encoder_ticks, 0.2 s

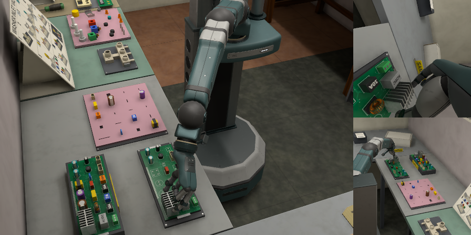R joints 35 65 46 21 -47, 723 -477 58, 1 -54 -84, 100 2 0, 37, tips 14 11 124, 14 80 125, 6 44 63. Torso joints 541. Base. Camera 1309 -652 909, -71 23 -67, 31 95 0
2443,2786,2574,2291,1513,37,14,11,124,14,80,125,6,44,63,541,0,0,2048

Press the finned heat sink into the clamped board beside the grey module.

2459,2722,2646,2283,1543,39,15,10,124,15,82,125,6,42,70,541,0,0,2048
